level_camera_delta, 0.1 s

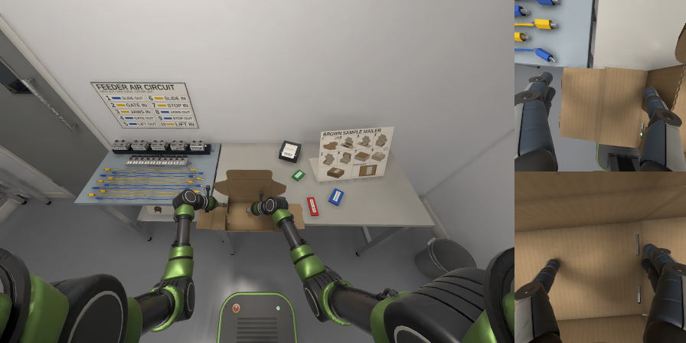R 17 914 446, 3 93 36, 100 -3 0, 120, tips 0 -69 145, 12 68 146, -12 68 146. L -236 882 463, -6 91 40, 100 7 0, 126, tips 0 74 146, 12 -74 147, -12 -74 146. Base. Head 0 52. Camera 1734, 0 79 61, 100 0 0

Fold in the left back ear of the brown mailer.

R501510498499499499485t500508502i500500501m500480504 L547513513511501500500t500502500i500500500m500500500 B500500500 E500500
